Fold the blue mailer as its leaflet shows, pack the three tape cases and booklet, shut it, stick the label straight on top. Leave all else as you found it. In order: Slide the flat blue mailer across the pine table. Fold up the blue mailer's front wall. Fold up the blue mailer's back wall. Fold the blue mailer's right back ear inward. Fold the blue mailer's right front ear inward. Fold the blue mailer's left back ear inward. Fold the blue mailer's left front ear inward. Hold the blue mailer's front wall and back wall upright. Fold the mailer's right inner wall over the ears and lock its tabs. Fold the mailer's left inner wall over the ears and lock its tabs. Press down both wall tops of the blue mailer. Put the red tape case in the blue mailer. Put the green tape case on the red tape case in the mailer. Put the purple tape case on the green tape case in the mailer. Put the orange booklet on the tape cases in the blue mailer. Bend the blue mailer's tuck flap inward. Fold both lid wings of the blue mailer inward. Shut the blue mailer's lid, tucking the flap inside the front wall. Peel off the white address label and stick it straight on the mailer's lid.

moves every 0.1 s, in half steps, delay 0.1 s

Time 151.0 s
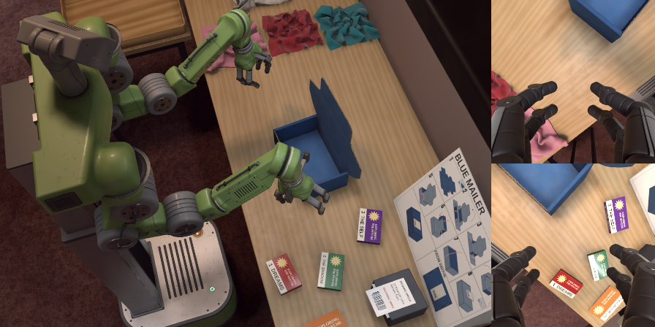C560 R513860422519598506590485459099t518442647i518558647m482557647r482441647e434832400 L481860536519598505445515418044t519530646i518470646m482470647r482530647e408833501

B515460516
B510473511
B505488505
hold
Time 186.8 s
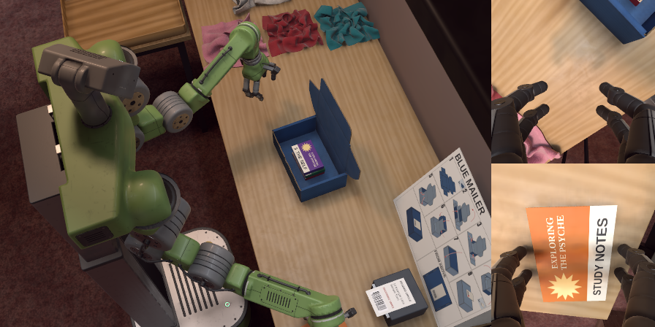C560 R520907341500600500542500409115t519433646i518564646m482564646r482434646e449841371 L483875539514599505450511414070t519543646i518457646m482457647r482543647e417839492

Rt500509500i500487500m500487500r500514500
Rt500508500i500488500m500488500r500513500
Rt500507501i500499501m500498501r500502501
Rt500499501i500494501m500493501r500508502
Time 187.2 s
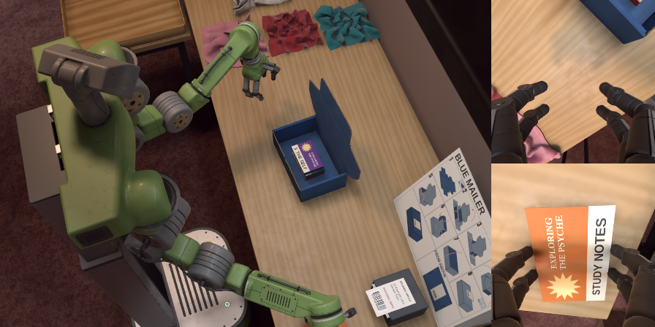C560 R520907341500600500542500409102t519440646i518557646m482557646r482440645e449841371 L483875539514599505450511414070t519543646i518457646m482457647r482543647e417839492

Rt500504502i500485501m500485501r500517502
Rt500510502i500475500m500475500r500526501
Rt500513502i500475500m500475500r500528501
hold
Ri500477501
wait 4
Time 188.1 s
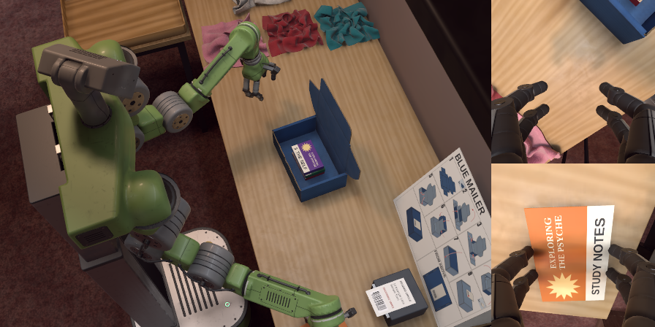C560 R520907341501600500542500409100t519440647i518555646m482556646r482440646e449841371 L483875539514599505450511414070t519543646i518457646m482457647r482543647e417839492

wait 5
R496498500
R496486500
R498466500500500498500
R498444500e496488500
R496432500502500496500e498494500
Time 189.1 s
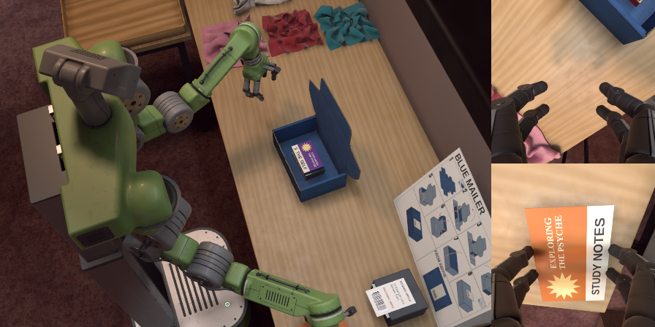C560 R519902341501600500542499409100t519440647i518555647m482556646r482440646e448840372 L483875538514599505450511414070t519543646i518457646m482457647r482543647e417839492

R498428500e502498498 Le502500502
R498428500502500496500e506496495 Le502496500
R500428498502500496500e506486495
R498444498e508484495
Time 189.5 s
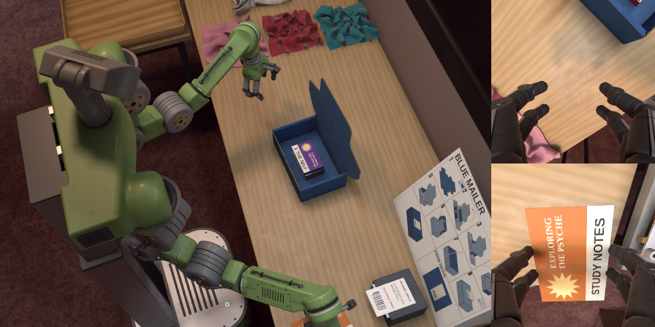C560 R519887341505600500542498409100t519440647i518555647m482555646r482440646e447839372 L483875539514599505450511414070t519543646i518457646m482457647r482543647e417839492

R498472498502500500500e506492495
R498492500e504498498
hold
hold
